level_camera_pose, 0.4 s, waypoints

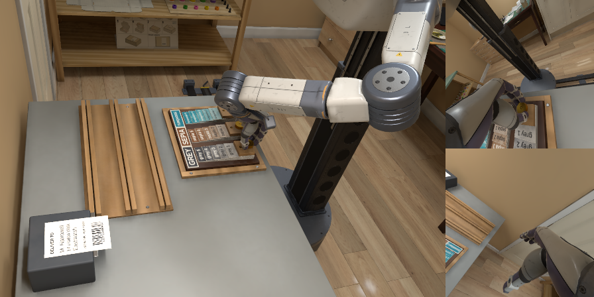R -46 373 1085, 0 100 0, -95 0 -30, 96, tips 15 -12 123, 21 106 124, 4 106 125, -13 107 122, -28 104 102. L 190 684 793, -1 100 1, -71 0 -71, 18, tips 16 -30 124, 23 -62 125, 6 -63 126, -10 -43 56, -22 -42 51. Camera 731, 11 67 74, 99 -17 0
R488593521500600500405500470096t500500500i500500500m500500500r500500500l500500500 L548671448499600501429500429018t500500500i500500500m500500500r500500500l500500500

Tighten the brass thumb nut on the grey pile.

L547671449500600500401500512003t497483495i499507498m501509496l501501501
